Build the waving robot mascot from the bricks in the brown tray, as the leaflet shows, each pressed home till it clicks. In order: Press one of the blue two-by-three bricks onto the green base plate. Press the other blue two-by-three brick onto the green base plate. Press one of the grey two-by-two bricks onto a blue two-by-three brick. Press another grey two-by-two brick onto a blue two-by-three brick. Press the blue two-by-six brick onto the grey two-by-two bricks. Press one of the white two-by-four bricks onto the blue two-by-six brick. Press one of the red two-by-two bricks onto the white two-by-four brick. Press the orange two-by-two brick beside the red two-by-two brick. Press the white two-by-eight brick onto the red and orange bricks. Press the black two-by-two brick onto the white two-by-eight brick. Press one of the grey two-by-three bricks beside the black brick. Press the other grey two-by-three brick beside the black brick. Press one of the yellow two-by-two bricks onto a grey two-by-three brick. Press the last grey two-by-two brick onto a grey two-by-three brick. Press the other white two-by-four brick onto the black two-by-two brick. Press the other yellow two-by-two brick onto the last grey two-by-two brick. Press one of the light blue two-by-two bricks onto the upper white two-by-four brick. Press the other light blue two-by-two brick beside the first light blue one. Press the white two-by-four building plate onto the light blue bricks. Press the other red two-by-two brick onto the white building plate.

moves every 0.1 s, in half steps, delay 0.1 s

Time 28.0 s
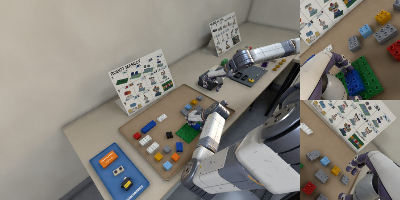C543 R576651429500600500422500562048t515515624i524578625m506578625r490540566l478539560e677592426 L551690394500600499568500427059t514491624i523417625m506417625r490458558l478459552e529637302

L477464475501524498500
L465464456501536498500i501501500m500501500r500500504l500500503
L452474443500544500500t500499500r500500502l500501502e406464431
L450484438500548500500r500500502l500500502
L448494437500548500500
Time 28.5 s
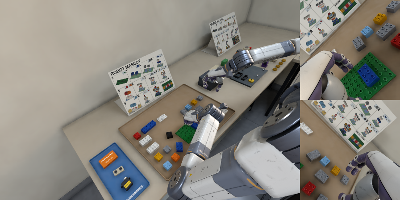C543 R576652429500600500422500562048t515515624i524578625m506578625r490540566l478539560e677592426 L544682387500600500549500413065t515493624i524414625m506413625r490459564l478461558e515633292

L450498438501548498500r500500502
L448502437501546498500l501500501
L449504440501546498500
L454508444500542500500
L459510454500536500500
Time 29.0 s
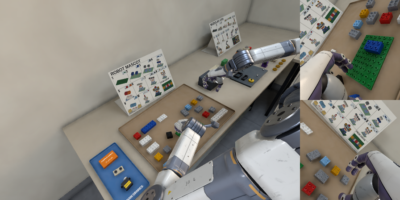C543 R576652429500600500422500562048t515515624i524578625m506578625r490540566l478539560e677592426 L531682371500600500510500401064t515493624i524414625m506414625r490459566l479461560e496619274

L470512466498524499500
L480512478498514499500
L491508488
hold
hold
